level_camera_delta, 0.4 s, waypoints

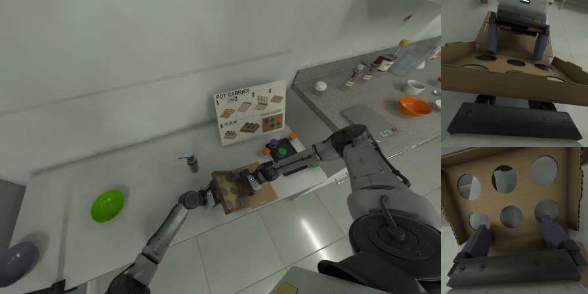R 88 764 238, -81 51 -30, -35 0 94, 94. L 9 749 206, 82 49 30, 35 0 -94, 52. Base. Camera 789, 0 85 53, 100 0 0

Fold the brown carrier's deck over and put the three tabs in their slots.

R500507496501500499500 L536502512497499506500 B500500500
